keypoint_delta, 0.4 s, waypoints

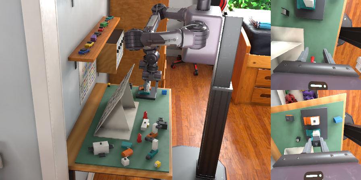R 113 819 1817, 0 100 0, 99 0 -16, 27. L 129 815 1647, 0 100 0, 99 0 -15, 51. Base. Camera 954, 2 45 89, 100 -4 0

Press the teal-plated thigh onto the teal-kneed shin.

R499508500506500499495500501 L500500500 B500500500
